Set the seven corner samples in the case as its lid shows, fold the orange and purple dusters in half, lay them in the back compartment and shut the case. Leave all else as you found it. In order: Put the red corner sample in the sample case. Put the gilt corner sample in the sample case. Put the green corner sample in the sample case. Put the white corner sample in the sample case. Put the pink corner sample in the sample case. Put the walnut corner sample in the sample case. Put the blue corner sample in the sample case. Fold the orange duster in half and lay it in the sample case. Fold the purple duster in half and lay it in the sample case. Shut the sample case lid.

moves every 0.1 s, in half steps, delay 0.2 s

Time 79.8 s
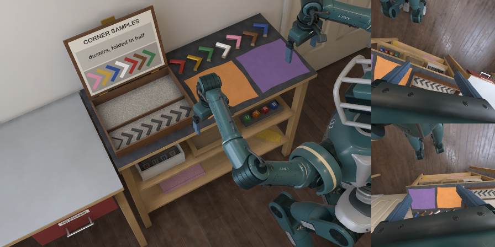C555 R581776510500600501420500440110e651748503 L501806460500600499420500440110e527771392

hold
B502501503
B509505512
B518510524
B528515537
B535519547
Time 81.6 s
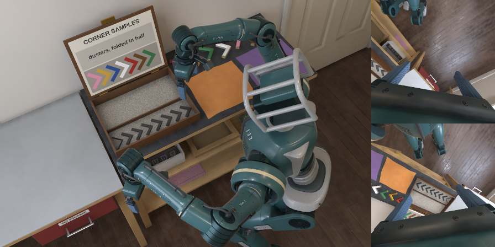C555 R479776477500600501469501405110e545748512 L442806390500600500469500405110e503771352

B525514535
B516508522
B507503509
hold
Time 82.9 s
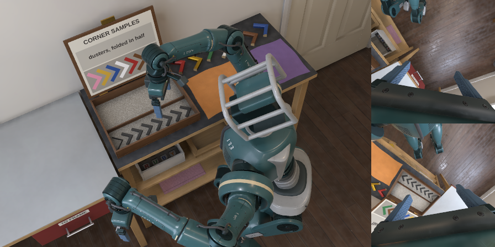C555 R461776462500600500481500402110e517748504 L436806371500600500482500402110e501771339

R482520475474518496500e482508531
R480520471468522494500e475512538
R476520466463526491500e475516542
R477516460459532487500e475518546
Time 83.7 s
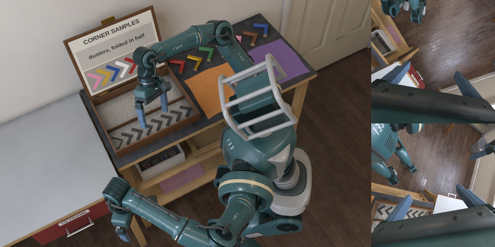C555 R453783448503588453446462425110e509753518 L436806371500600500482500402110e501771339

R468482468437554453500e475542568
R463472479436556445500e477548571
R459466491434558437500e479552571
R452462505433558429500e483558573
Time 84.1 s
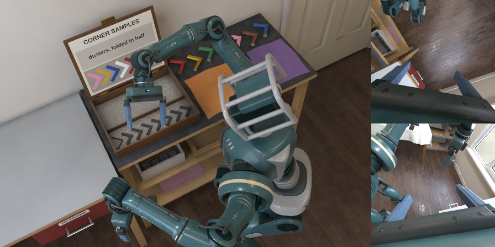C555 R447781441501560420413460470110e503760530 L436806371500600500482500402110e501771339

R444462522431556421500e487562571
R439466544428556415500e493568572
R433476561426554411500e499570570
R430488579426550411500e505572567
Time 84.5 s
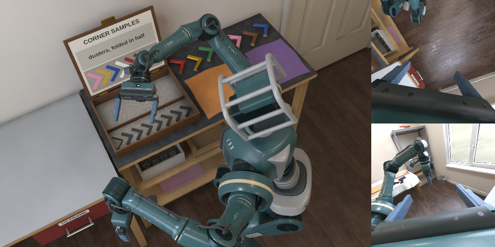C555 R438774442487525404401501514110e499772545 L436806371500600500482500402110e501771339

R429504595424548408500e511574565
R432522607422548408500e518574561
R439540618420546408500
R449558623422546412500e530568552
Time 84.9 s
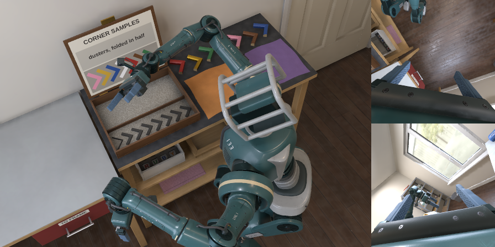C555 R422772460451490414442578524110e501786559 L436806371500600500482500402110e501771339

R461574628424546416500e537562547
R475588629423548420500e541560543
R489600628425548426500e545558539
R505606621429550433500e548548533
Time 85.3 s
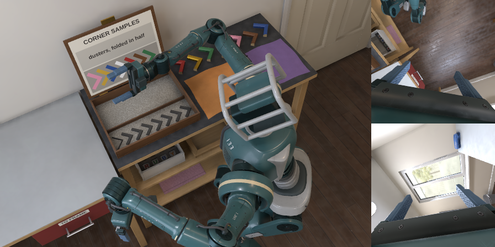C555 R413782482422489439496599487110e507801570 L436806371500600500482500402110e501771339

R520610616434550439500e550544530
R534608607440550444500e550540526
R545606599446552448500
R554600588453550455500
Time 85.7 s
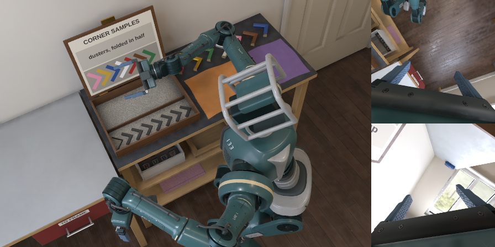C555 R415807511404513475527567431110e517812578 L436806371500600500482500402110e501771339

R561592579459550461500
R563584571464548465500
R564572561470544470500e535518511
R560560552476538476500
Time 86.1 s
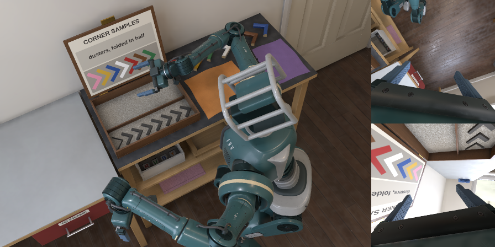C555 R427827529408539502512532406110e527817582 L436806371500600500482500402110e501771339

R557552544481536479500
R550542536485530483500
R542532527489524487500
R533524520493520489500
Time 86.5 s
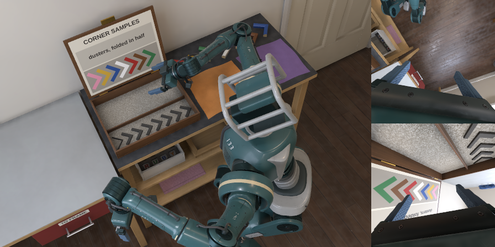C555 R438838539417554516491516402110e535820583 L436806371500600500482500402110e501771339

R521516512494512494500
R512508507496506496500
hold
R500500500
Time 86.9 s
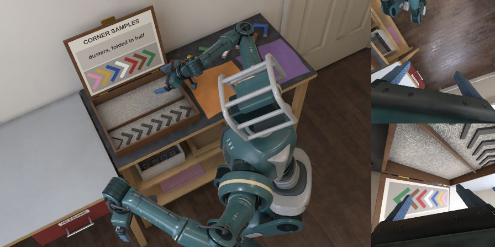C555 R446844543424561524478511403110e538820584 L436806371500600500482500402110e501771339

hold
hold
R510506525497500492460
R520512554493500481460
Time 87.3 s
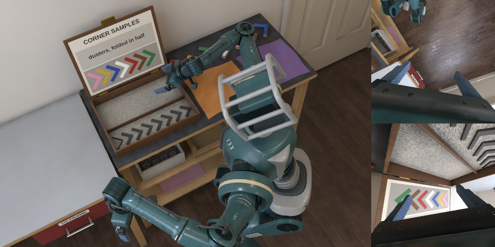C555 R446844544425562524478511403110e539820584 L436806371500600500482500402110e501771339

R530516580490500473460
R537518593488500467460
R541518601486500465460
R541520601487500463460
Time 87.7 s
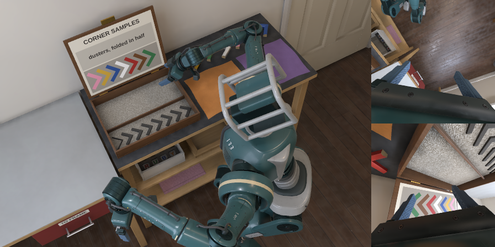C555 R451847556435573521479509403086e547820584 L436806371500600500482500402110e501771339

R541520599487500463462
R541520599487500463500
R541520599486500465500
R539520595488500465500
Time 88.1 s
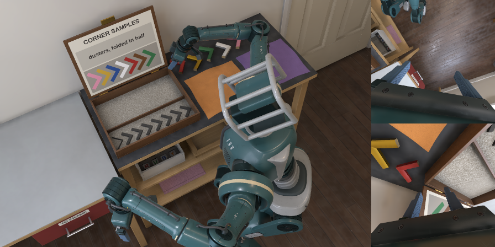C555 R459851577458590512481505402050e554819584 L436806371500600500482500402110e501771339

R534516581490500471500
R526512560494500477500
R514506533497500488500
hold
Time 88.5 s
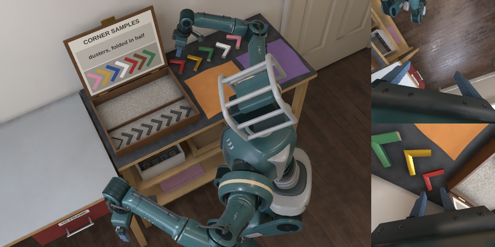C555 R467854595479598504482500402034e551819584 L436806371500600500482500402110e501771339

hold
hold
R486524505502500500500
R469548508
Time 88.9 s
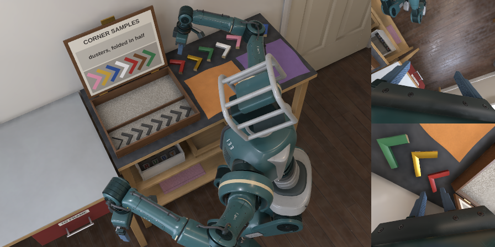C555 R468855598483598503482500402034e549819584 L436806371500600500482500402110e501771339

R459568511
R459570511500498500500
R471562508
R486550505
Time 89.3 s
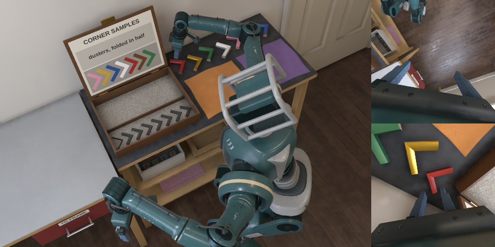C555 R462865599483598503482500402034e545821584 L436806371500600500482500402110e501771339

R498540502
R500536500
R500522500
hold
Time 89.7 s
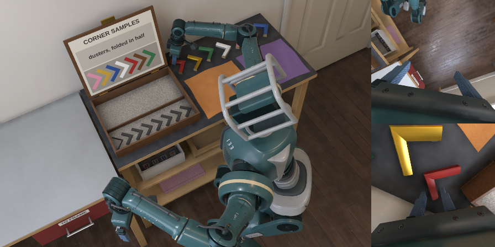C555 R459876600483598503483500401034e542823584 L436806371500600500482500402110e501771339

hold
R500498500500500500474
hold
R500500500
hold
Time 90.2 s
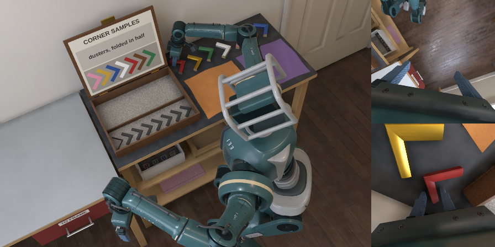C555 R459877600483598503483500401034e542824584 L436806371500600500482500402110e501771339

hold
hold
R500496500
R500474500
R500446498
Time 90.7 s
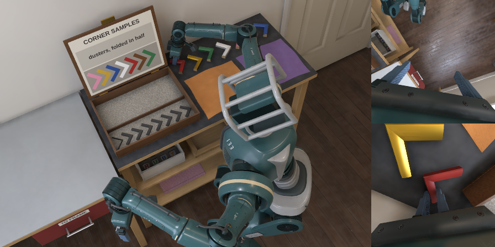C555 R459877600483598503483500401017e542824584 L436806371500600500482500402110e501771339

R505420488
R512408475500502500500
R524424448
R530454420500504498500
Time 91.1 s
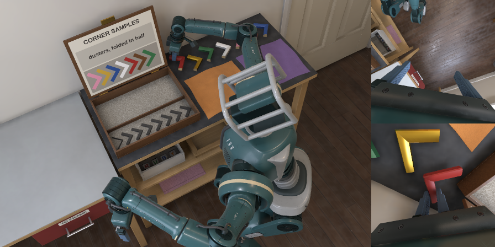C555 R459867599483598503483500401018e542822584 L436806371500600499482500402110e501771339

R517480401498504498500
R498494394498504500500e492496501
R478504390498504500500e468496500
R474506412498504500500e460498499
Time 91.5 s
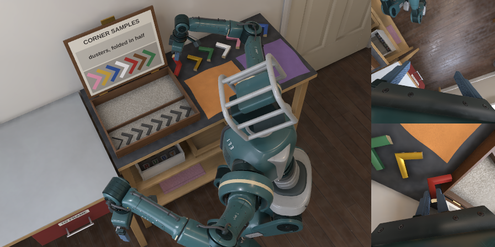C555 R464856587483598505480501402017e546820584 L436806371500600499482500402110e501771339

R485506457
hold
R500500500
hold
